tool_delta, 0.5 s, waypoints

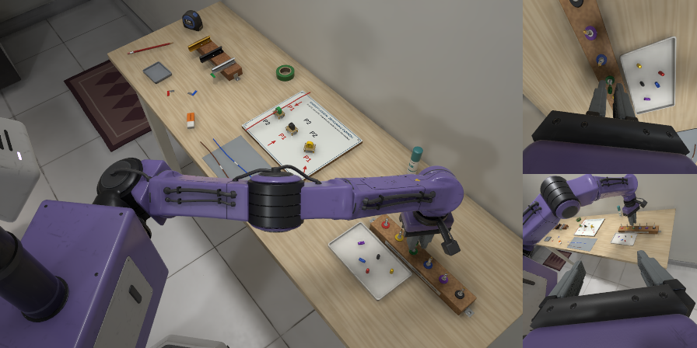R -28 660 116, 32 45 84, 89 17 -43, 94. L 279 936 490, 0 100 0, -100 0 -8, 17. Camera 1014, -7 80 60, 100 8 0

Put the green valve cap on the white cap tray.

R500500500 L500500499500500637500
